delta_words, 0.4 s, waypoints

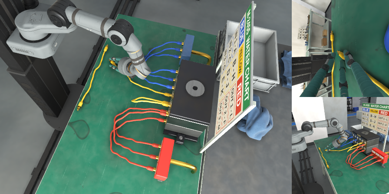R -139 1057 808, -57 57 59, 82 41 40, 33. Base. Camera 1081, 5 88 48, 100 -6 0

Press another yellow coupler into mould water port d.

R down 5 tipaway 0 close 23 B500500500
